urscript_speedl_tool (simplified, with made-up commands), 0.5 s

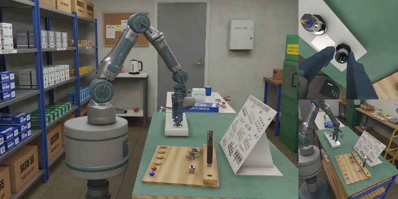R 176 434 1817, 1 100 0, 45 0 -89, 38. Base. Camera 528, 0 17 98, 100 0 0

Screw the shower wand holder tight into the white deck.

speedl(in_tool([0.005, 0.011, -0.002, -0.07, 0.02, -0.21]), a=5)
rq_move(127)
set_base([0.000, 0.000, 0.000])
